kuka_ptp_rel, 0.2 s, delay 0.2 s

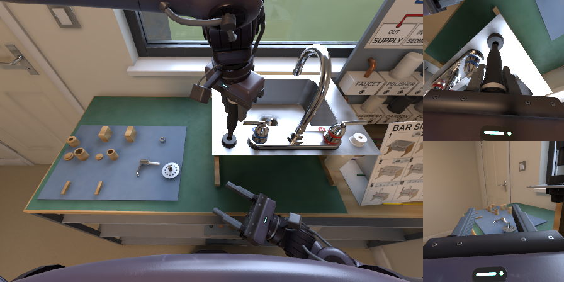R joints -32 59 -35 129 6 33 20, 290 -34 184, 46 86 19, 88 -47 0, 66. L joints 131 11 -104 99 -68 30 -41, 445 -58 340, 16 -15 -98, 70 71 0, 32. Torso joints 764. Base. Head 0 53. Camera 128 -2 646, 60 0 -80, 0 -100 0

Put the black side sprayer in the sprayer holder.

L: GRIP(1.0)
